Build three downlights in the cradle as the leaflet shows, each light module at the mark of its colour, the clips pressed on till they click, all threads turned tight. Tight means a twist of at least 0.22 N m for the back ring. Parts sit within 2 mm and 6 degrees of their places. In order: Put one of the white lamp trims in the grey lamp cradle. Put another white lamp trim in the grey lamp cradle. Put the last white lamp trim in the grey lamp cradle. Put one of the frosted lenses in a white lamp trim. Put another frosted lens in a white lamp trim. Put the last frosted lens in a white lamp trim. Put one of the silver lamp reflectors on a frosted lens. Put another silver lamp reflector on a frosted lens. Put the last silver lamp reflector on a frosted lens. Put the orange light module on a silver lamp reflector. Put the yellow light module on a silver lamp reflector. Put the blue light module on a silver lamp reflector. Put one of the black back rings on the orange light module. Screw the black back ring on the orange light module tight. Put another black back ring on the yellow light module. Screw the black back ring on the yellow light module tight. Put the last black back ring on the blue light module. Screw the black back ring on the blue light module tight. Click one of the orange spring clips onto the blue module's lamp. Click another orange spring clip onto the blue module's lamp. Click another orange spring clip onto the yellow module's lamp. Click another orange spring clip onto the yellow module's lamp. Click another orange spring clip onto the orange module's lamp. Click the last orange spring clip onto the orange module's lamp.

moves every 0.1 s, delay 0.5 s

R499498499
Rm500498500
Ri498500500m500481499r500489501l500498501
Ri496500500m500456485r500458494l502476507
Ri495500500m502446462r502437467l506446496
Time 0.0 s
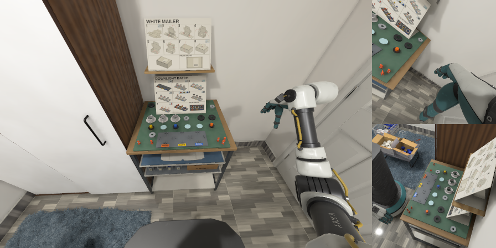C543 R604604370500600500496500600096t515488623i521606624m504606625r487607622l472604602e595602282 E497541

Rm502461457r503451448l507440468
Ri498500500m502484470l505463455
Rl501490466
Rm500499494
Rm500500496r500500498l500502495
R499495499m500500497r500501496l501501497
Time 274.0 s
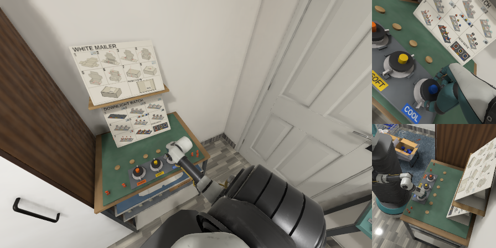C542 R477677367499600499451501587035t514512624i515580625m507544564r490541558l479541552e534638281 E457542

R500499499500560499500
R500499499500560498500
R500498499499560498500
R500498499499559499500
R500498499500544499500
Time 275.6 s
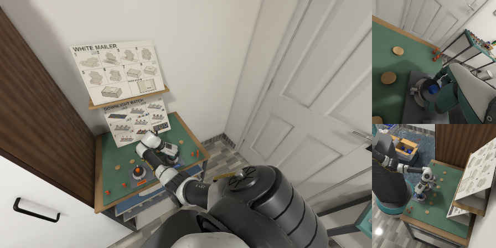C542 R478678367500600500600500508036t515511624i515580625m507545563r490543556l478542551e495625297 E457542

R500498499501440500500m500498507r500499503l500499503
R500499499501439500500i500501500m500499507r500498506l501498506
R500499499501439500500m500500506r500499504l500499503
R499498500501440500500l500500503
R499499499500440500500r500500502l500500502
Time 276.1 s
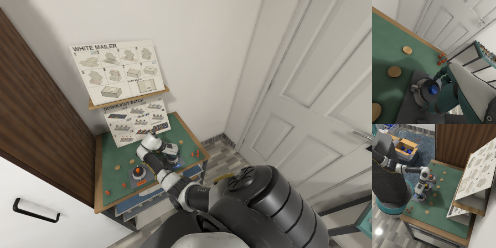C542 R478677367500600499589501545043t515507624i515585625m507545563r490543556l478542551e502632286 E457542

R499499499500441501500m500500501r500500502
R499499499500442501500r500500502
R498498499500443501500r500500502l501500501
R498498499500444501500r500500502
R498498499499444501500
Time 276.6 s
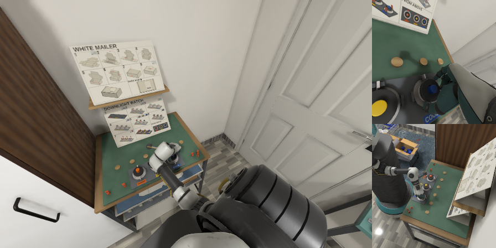C542 R477677367501600500507500600043t515507624i515586625m507543573r490540563l478540557e522639277 E457542

R499499499499443501500
R499498499499442501500
R499498499499442501500
R499497499499442500500
R500498499499441500500
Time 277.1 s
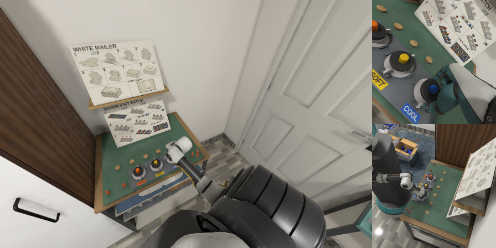C542 R477677367501600501421500562043t515507624i515586625m507543574r490540566l479539559e542635290 E457542

R499497498499440500500
R499498498498441500500
R499496497498451500500
R500496497498472500500
hold
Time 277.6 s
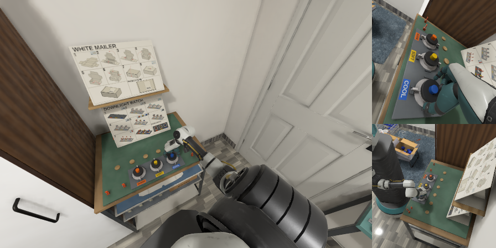C542 R476677367501600501405501468043t515507624i515586625m507543574r490540566l479539559e535626310 E457542

hold
hold
hold
hold
Rt500505500i500495500
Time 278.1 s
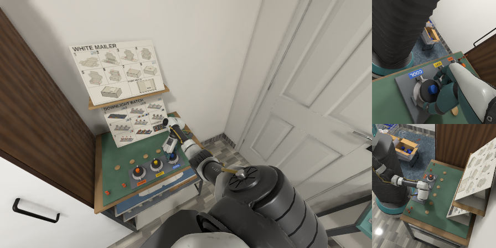C542 R477677366499600500452499412043t515507624i515586625m507543574r490540566l479539559e517618318 E457542

R500498499501502500500
R500498499501506500500t500499500i500495500
R500499498500512500500t500498500i500499500
R500499499500528500500t500505500i500495500r500500499
R500499500500546500500t501512499i501490499m500500497r500500497l500500498
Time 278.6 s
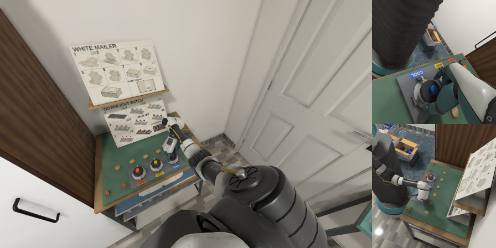C542 R477677366500600499452499412042t515507624i515586625m507543574r490540566l479539559e516618318 E457542

R501499499500556500500t501516499i501486499
R500498499500559500500t501513499i501485498m500500497r500500497l501500497
R500498499500559500500t502514499i501483498m500500497r500500497
R500498499501558500500m500500497l501501498
R499499499501557501500i501484498m500500497r500500497l500500498
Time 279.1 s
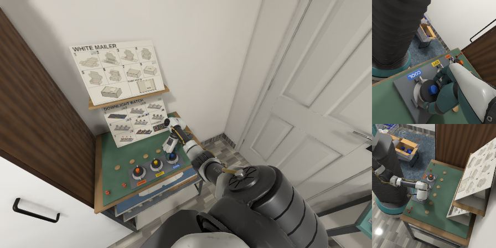C542 R477677366500600500430500429037t514510624i515580625m507543574r490540566l479539559e527623314 E457542

R499499499501557501500m500500497l500500498
R500499500501556500500t501515498m500500497r500501497l500500498
R500499500501556499500
R500499500501558499500m500501497r500501498l500501498
R500499500501559499500
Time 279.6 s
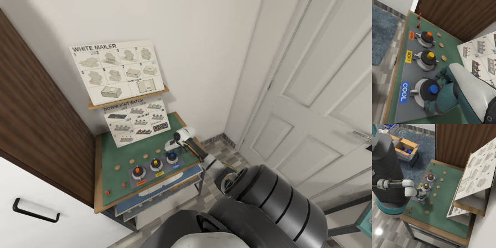C542 R476677367501600499402501519035t515511624i515579625m507543568r490540561l479540555e544632297 E457542

R500499500501559499500
R500499500500560499500m500501499r500501499l500501499
R500499499500560499500
R500499499500560499500
R500499499500560498500r499501499
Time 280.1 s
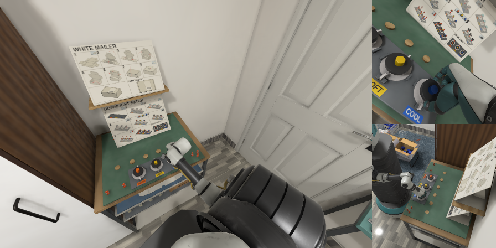C542 R477677367499600499460500591035t515511624i515579625m507544564r490541557l478541552e529639278 E457542

R500498499500560498500
R500498499500560498500
R499499499500559499500
R500498499500544499500
R500497498499522499500
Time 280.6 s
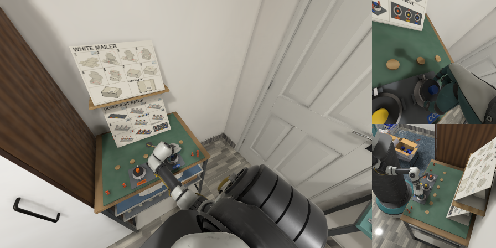C542 R477678367498600500556501583036t514511624i515579625m507545562r490542556l478542551e507635281 E457542

hold
R500498498
hold
hold
Rt501510500i501491499
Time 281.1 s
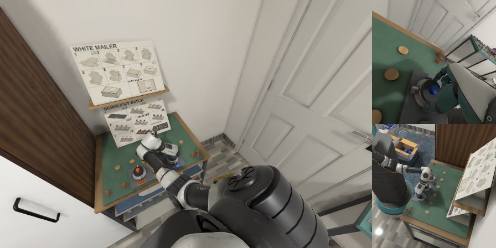C542 R478678367500600500600500508036t514511624i515579625m507545562r490543556l478542551e495625296 E457542

R500498499500499500500t500502500i500498500
R500496499t500498500i500501500
R500495499501496500500t500497500i500503500
R499496499501478500500t500495500i500506500m500500501r500500501l500500501
R499498499500458500500i500506500m500499505r500500503l501498503
R500499498500446500500t501500500m500498507r500499504l501497504
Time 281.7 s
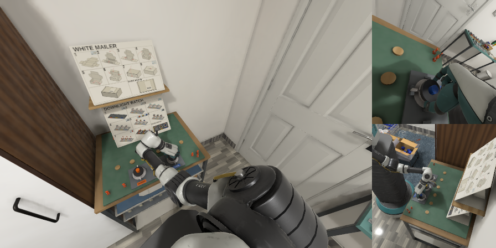C542 R478678367500600500600500508037t515511624i515579625m507545562r490543556l478542551e495625297 E457542

R501498499500443500500i500501500m500498508r500498506l500499504
R500498499501443500500t500502500m500500506r500500504l500499503
R500499499501442500500m500500504r500501503
R499499499501443500500r500500502l501500502
R499499500500443500500r500500502l501500502
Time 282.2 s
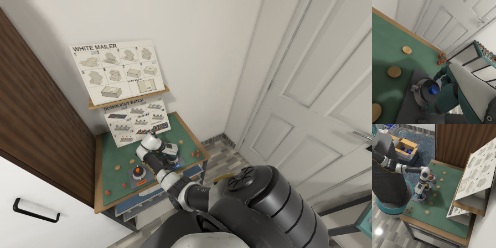C542 R477677367500600499590500544045t515505624i515586625m507544566r490542558l478541553e501632287 E457542

R499499500500443501500m500500501
R499499499500443501500r500499501l500500502
R499499499500443501500r500499501
R499498499500445501500
R499499499499445501500
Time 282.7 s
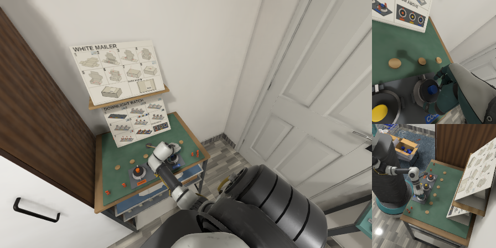C542 R477677367501600500514500599043t515507624i515586625m507543574r490541564l478539557e520639276 E457542

R498499499499447501500r500500501
R499498499499462501500
R499497499499482501500
hold
hold
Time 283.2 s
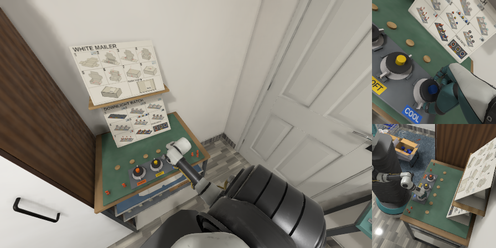C542 R477677367501600501427500568043t515507624i515586625m507543574r490541565l478539560e541636288 E457542

R501499499500500500500
hold
hold
hold
R499499499500501500500t500504500i500497500
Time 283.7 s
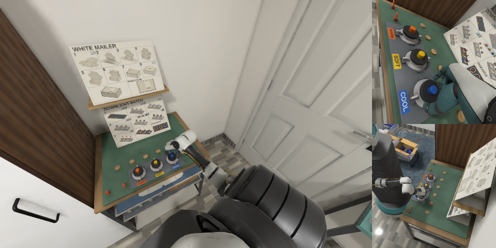C542 R476677367500600500405500531043t515507624i515586625m507543574r490541566l478539560e545632296 E457542

R499499499500503499500t500505500i500496500
R499499499500506500500t500505500i500495500
R499498499500511500500t500504500i500495500
R499499499500527500500t500499500i500495500
R499499499500543500500t501502500i500497500
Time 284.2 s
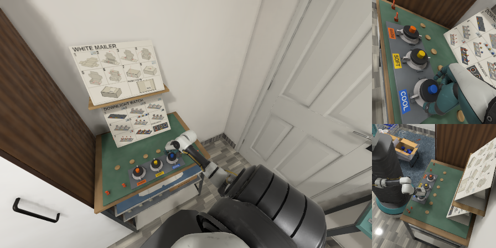C542 R477677367500600500405500531041t515508624i515586626m507543574r490541566l478539560e545632296 E457542

R500499499500554500500t502509499i501492499m500500498r500500498l501500498
R500499499500556499500t502515499i501488499m500500497r500500497
R500499500500557499500i501486498m500500497r500500497l501500497
R500499500501556499500t501516499i501484498m500500497r500500497
R500499500501556499500m500500497r500500497l501500497
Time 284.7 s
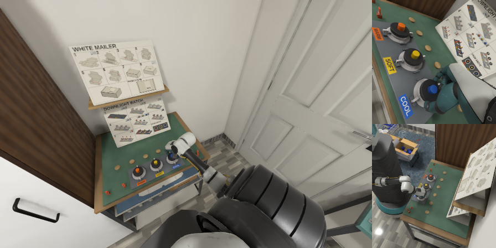C542 R476677367500600499421500562037t514510624i515581626m507543574r490541566l478539560e541635288 E457542

R500499499500554499500t501516498m500500497r500500497
R500499499500542499500i501485498m500500497r500500497l500500498
R500499500500529499500m500500497r500501497l500500498
R500499500500520499500
R500499499500519499500m500500497r500501498l500501498
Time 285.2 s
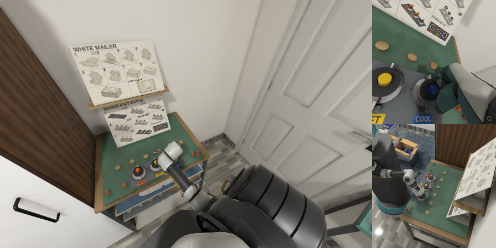C542 R477677367499600500504500600034t515512625i515580625m507543570r490540562l479539556e521639276 E457542

R500499499500518499500
R500499499500521500500
R500499499500532500500m500501499r500501499l500501499
R500500499500545500500
R500500499500554500500
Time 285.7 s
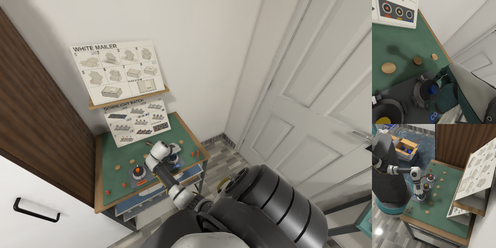C542 R477677367500600500554500584034t515512624i515579625m507543565r490541558l479540553e509636280 E457542

R500499499500552500500t502516498m500501499r499501499l500501499
R500499499500535499500
R501499499499515499500
hold
hold
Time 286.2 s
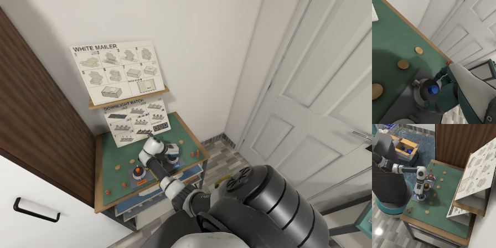C542 R477677367499600500593500538035t514512624i515579625m507544563r490542557l478541551e499630290 E457542

hold
R500499499500499500500t501508500i501493500
Rt499500500i500501500
R500498499t500498500i500502500
R500496499501496500500t500496500i500504500
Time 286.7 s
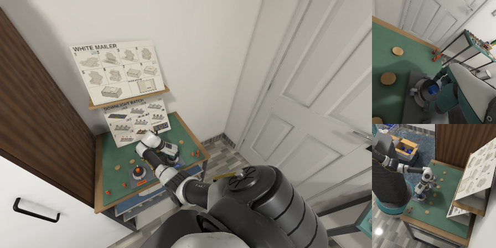C542 R478677367500600500600500507035t515512624i515579625m507545562r490543556l478542551e495625297 E457542

R500496499501479501500t500496500i500506500m500499503r500499502l500499501
R499498499500461501500m500499506r501497503l501497503
R500499498500450500500t500499500i500502500r500498506l500499504
R500498499501447500500t500501500m500500506r500499504l501499503
R500498499501446500500m500500506l501499506
R499499500501447500500r500500502
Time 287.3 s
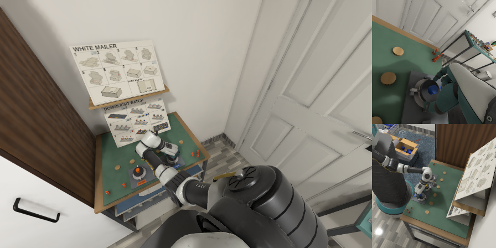C542 R478677367500600500599500512041t515508624i515583625m507545562r490543556l478542551e496627294 E457542

R499499500500447500500r500500502
R499499499500447500500m500500501r500500502
R499499499500447500500r500500502
R499499499500448501500r500500502
R499499499500447501500r500500502
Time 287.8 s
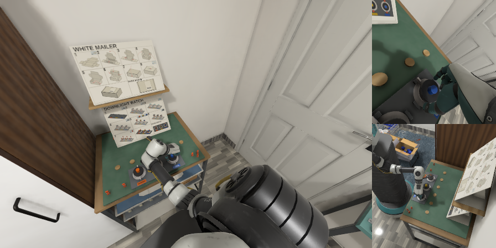C542 R477677367500600500556501583043t515507624i515586625m507544572r490540562l479539557e510637279 E457542

R499499499500446501500
R499499499500447500500
R499498499500450500500
R499498499499467501500
R499498499
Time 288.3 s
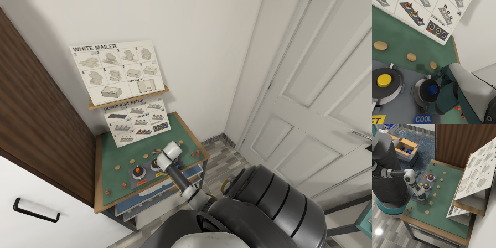C542 R477677367500600500469500595043t515507624i515586625m507544574r490540565l479539559e531639279 E457542

hold
R499498499500500500500
hold
hold
R500500499500501500500t500504500i500495500
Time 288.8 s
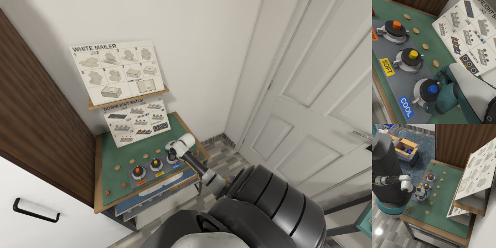C542 R476677367500600500413500549043t515507624i515586625m507544574r490540566l479539559e543634291 E457542

R500500499500502500500
R499499499499505500500t500504500i500495500
R499498499500511500500t500504500i501500500
R499499499500526500500t500502500i500498500
R500499499500541500500t501507500i500492500m500500499r500500498l500501499
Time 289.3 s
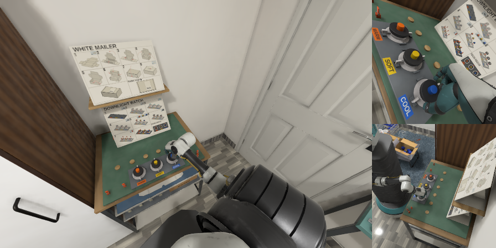C542 R477677367500600500413500549041t515508624i515585625m507544574r490540566l479539559e544634291 E457542

R499499500500549500500t503512499i501486499m500500497r500500497l501500497
R500499500500551499500t502513499i501485498r500500497l501500497
R500499500500552499500t502515499i501485498m500500497r500500497l501500497
R500499499501549499500t502516498i501485498m500500497r500500497
R500499499501532499500m500500497r500500497l500500498
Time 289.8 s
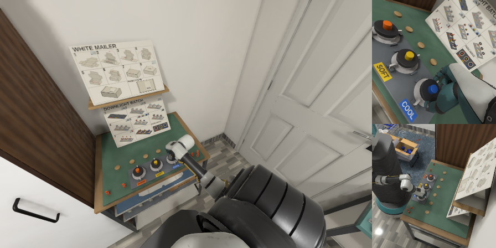C542 R477677367499600499440500580036t514512624i515581626m507544573r490540565l479539559e538637284 E457542

R499499499501514499500m500500497r500500497l500500498
hold
Rm500500497r500501497l500501498
R500499500
Rt504515498m500500497
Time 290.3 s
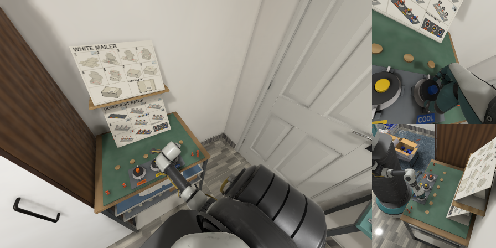C542 R477677367499600500505500600034t514512624i516580625m507544569r490540561l479539555e521639276 E457542

Rm500501498r500501499l500501499
R500500500
hold
Rt504516499i500486498r499501499l500501499
hold
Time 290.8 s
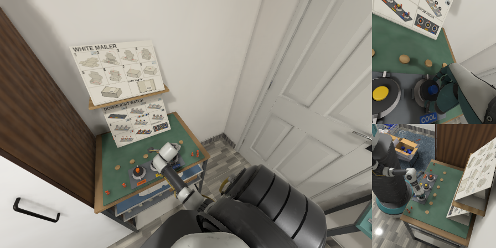C542 R477677367500600500508500600035t514512624i516579625m507544564r490541557l479540552e519639276 E457542

hold
Rt502508499i501493499
Rt499500500i501500500l500499500
Rt500498500i501502500r501500500
R500500499500500500500t500496500i500504500
R500501499t500496500i499506500m500499503r500499502l501500501
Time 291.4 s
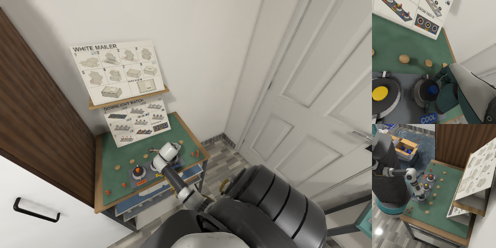C542 R477677367500600500508500600036t515511624i515579625m507545563r490542556l478542551e520639276 E457542

Rm500499506r500499504l501499503
Rt501500500m500498507l501499506
R499499499500500500500m500500506r500499506l501499505
Rm500500505
Rr500499504l500500502
Rl500500502
Rr500500502
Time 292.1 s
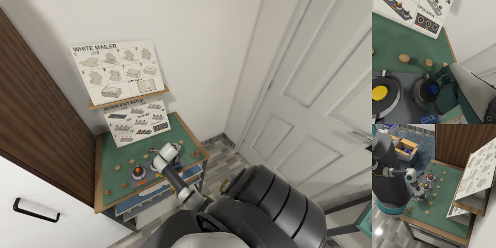C542 R477678367500600500508500600043t515506624i515586625m507543570r490541560l479540555e520639276 E457542

hold
R499497499l500499501
hold
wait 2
Rt500505500i500495500
hold
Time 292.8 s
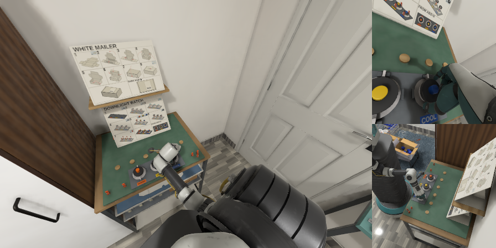C542 R477678367500600500508500600043t515507624i515586625m507543574r490540566l479540559e520639276 E457542

Ri500495500
Rt500499500i500495500
Rt500505500i500495500
Rt500515499i501486499m500500498r500501498l501501498
Rt501526496i502477496m500500497r500500497
Rt502527495i503476495m500500497l501500497
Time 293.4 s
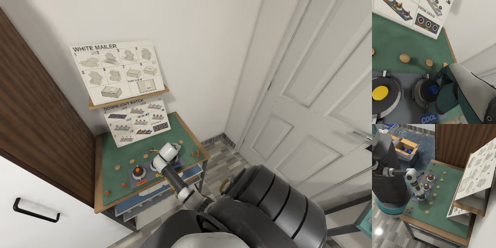C542 R477678367500600500508500600038t515510624i515582625m507543574r490540566l478539560e520639276 E457542

R500499499500501500500t502529495i503474494m500500497r500500497l500500497
R500499499500510500500t502528495m500500497r500500497
R500499499500519500500m500500497r500500497l500500498
R500499499500525500500t503528495m500500497r500500497l501501498
R500499499500526499500
R500499499500526499500t506528495m500500497r499501497l500501498
R500499499500525500500
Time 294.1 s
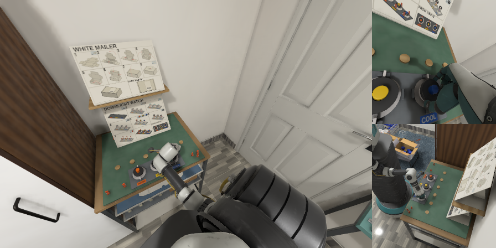C542 R477678367500600500509500600035t515512624i516579625m507544570r491540562l479539556e519639276 E457542

R500499499500520500500
R501499499500514500500t509528495m500501498r500501499l500501499
R500498499500498500500
hold
Rt511528495r500502499l500500499
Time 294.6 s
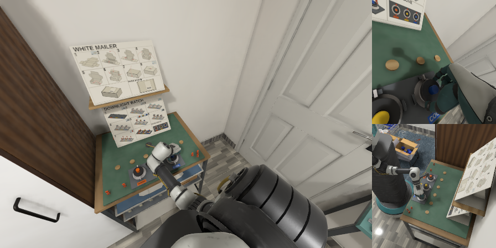C542 R477678367500600500548500588035t512512624i517579625m507544565r490541558l479541553e510636279 E457542

hold
hold
Rt507523496i500480496
Rt503509499i500492499
Rt500499500i500501500
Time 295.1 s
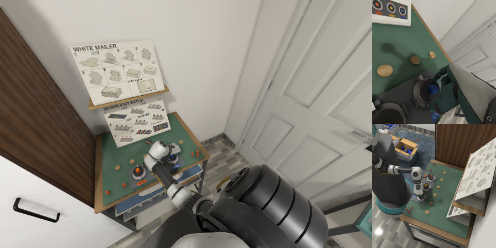C542 R477678367499600500555501584035t513512624i516579625m507545563r490542556l478542551e509636280 E457542

Rt500497500i501503500
Rt501495500i501504500
Rt502491500i500509500m500499505r500498503l500500503
Rt502494500m500499506r500496505l500499503
Rt501498500i499505500m500500506r500499505l501498506
Rt501501500i499501500m500500506r500500503l500499503
Rm500500505r500500502l501498503
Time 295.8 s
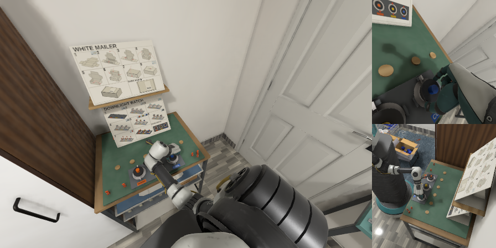C542 R477678367499600500555501583039t512509624i516582625m507545563r490543556l478542551e509636280 E457542

R500497499r500500502l501499503
R500492499m500500502r500500502
R500486499r500500502
R499482499r500500502l500500501
R499482499r500500502
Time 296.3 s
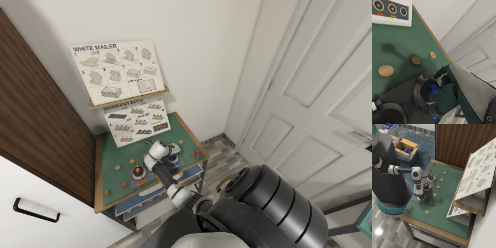C542 R477678367499600500555501583049t515503624i515590625m507544571r490541561l478540556e509636280 E457542

R499487499
hold
R500498499
hold
hold
